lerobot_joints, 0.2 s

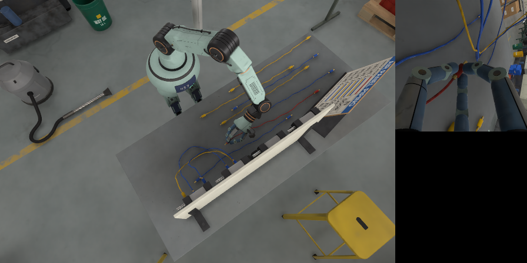R joints -20 54 88 119 -69 24, 547 -8 916, 12 -81 -57, -81 -41 42, 10, tips 0 -14 145, 10 6 145, -11 9 146. Torso joints 313. Base. Camera 844 -285 2083, -35 13 -93, 54 84 -8
{"j1.pos": -20.1, "j2.pos": 53.9, "j3.pos": 87.6, "j4.pos": 118.6, "j5.pos": -68.8, "j6.pos": 23.9, "grip.pos": 7, "thumb_x.pos": 0.0, "thumb_y.pos": -13.5, "thumb_z.pos": 145.1, "index_x.pos": 9.9, "index_y.pos": 5.7, "index_z.pos": 144.5, "middle_x.pos": -11.1, "middle_y.pos": 9.3, "middle_z.pos": 146.4, "t1.pos": 313.3, "forward.pos": 0.0, "left.pos": 0.0, "turn_left.pos": 0.0}

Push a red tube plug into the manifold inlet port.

{"j1.pos": -20.0, "j2.pos": 54.0, "j3.pos": 87.4, "j4.pos": 118.7, "j5.pos": -68.9, "j6.pos": 23.7, "grip.pos": 0, "thumb_x.pos": 0.0, "thumb_y.pos": -10.4, "thumb_z.pos": 144.3, "index_x.pos": 9.3, "index_y.pos": 5.2, "index_z.pos": 144.5, "middle_x.pos": -9.3, "middle_y.pos": 5.8, "middle_z.pos": 145.3, "t1.pos": 313.3, "forward.pos": 0.1, "left.pos": 0.0, "turn_left.pos": 0.0}
